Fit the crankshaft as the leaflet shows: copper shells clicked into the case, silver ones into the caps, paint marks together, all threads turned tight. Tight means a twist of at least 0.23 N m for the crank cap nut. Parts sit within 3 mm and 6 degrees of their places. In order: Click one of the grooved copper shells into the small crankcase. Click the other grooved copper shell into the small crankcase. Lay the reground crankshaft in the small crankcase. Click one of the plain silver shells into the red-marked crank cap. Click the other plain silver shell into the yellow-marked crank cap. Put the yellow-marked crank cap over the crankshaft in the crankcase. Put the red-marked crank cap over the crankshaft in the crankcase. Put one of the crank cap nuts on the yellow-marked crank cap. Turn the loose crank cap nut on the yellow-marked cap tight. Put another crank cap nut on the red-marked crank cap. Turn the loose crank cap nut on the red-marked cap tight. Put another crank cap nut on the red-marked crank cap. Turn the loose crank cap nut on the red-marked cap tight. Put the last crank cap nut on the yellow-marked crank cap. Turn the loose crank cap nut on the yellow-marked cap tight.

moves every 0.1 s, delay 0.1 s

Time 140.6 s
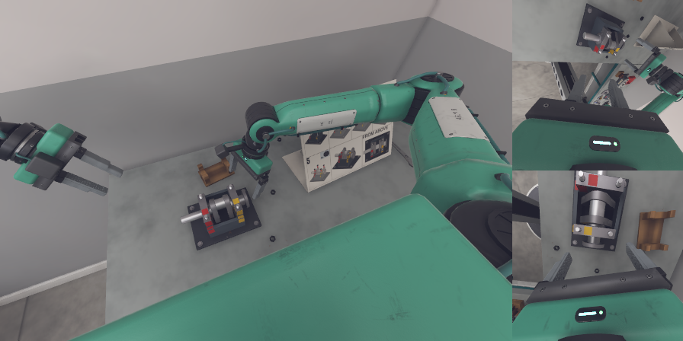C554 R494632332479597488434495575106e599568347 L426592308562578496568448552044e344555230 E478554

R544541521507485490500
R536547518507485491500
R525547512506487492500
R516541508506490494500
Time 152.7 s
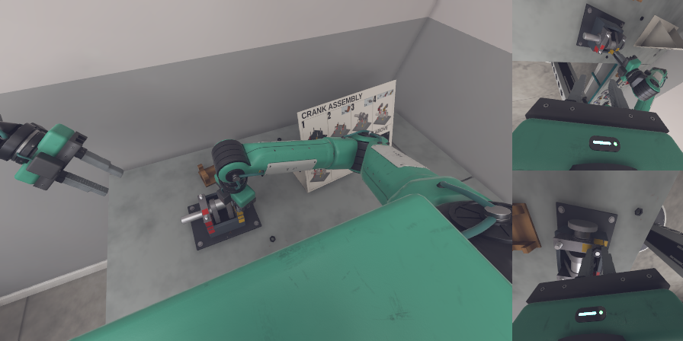C554 R487640316500600500568500426016e576605341 L426592308562578496568448552044e344556230 E478554

R503501500500496500509
R503496500500476500500
R501490500500454500500e498476514
R500491500500443500500e497462521
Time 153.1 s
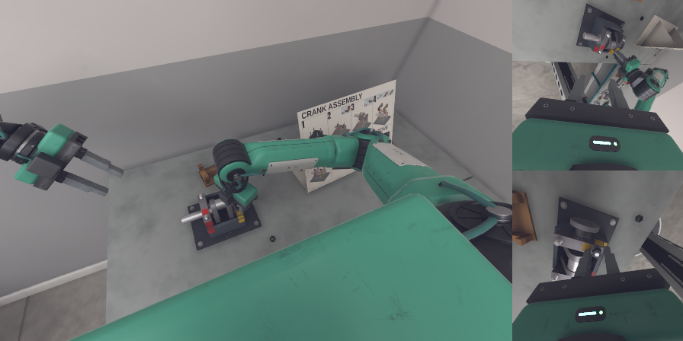C554 R488639317500600500582500443025e576604342 L426592308562578496568448552044e344556230 E478554

R500495500500440500500e498465518
R501498499500439500500e499474512
R501499499500439500500
R501499499500440500500
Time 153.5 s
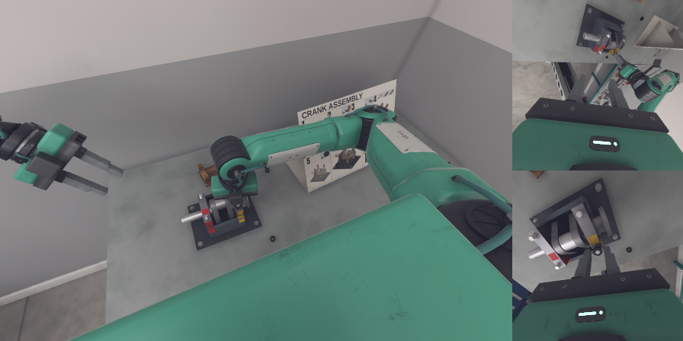C554 R488638317500600500597500526025e575590348 L426592308562578496568448552044e345555230 E478554

R501499499500439500500
R501499499500438500500
R501500500499439500500
R501499500499439500500e499480506
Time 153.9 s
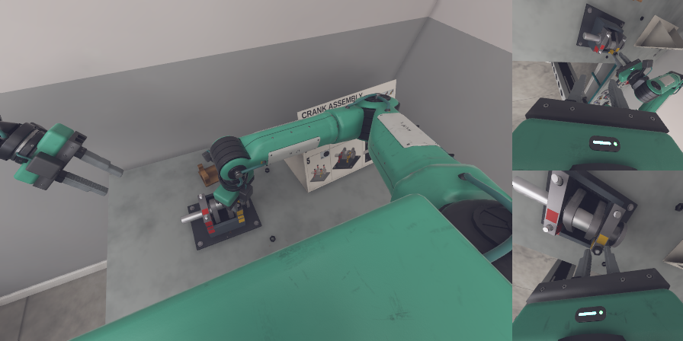C554 R488638317500600500542500591025e575584351 L426592308562578496568448552044e344555230 E478554

R501499500500440500500e498486504
R501499499500439500500
R501500498500439500500
R501499499500439500500
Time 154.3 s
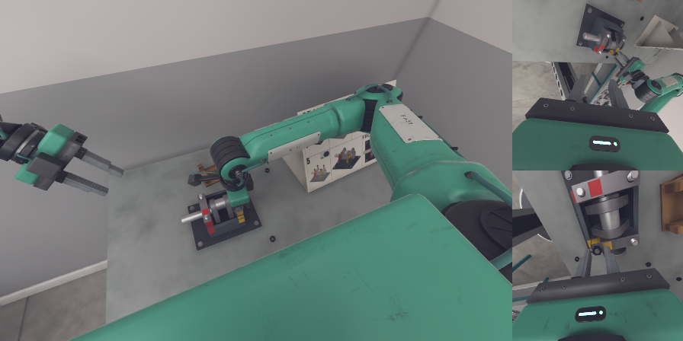C554 R488638317500600500458500591025e574578353 L426592308562578496568448552044e344556230 E478554

R501499499500439500500
R501499500500439500500
R501499500500439499500
R501499499500439500500
